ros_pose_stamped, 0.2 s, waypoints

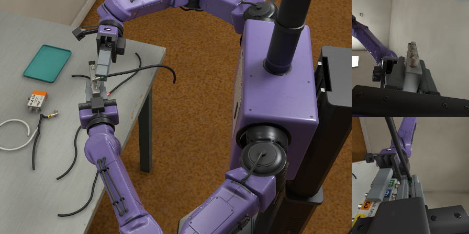R 481 15 1171, -3 99 -17, -7 16 98, 7. L 505 3 1109, 31 -95 0, 95 31 -1, 24. Camera 231 833 2049, 4 -63 -78, -99 -11 4
right_pose: {position: {x: 0.4806, y: 0.0145, z: 1.1714}, orientation: {x: -0.038, y: 0.762, z: 0.646, w: 0.013}}
right_gripper: {position: 0.0075}
left_pose: {position: {x: 0.5055, y: 0.0027, z: 1.1086}, orientation: {x: 0.415, y: 0.572, z: -0.419, w: 0.570}}
left_gripper: {position: 0.0241}

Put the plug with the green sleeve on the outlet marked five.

right_pose: {position: {x: 0.4793, y: 0.0144, z: 1.1636}, orientation: {x: -0.038, y: 0.759, z: 0.650, w: 0.013}}
right_gripper: {position: 0.0001}
left_pose: {position: {x: 0.5053, y: 0.0026, z: 1.1091}, orientation: {x: 0.415, y: 0.572, z: -0.419, w: 0.571}}
left_gripper: {position: 0.0004}
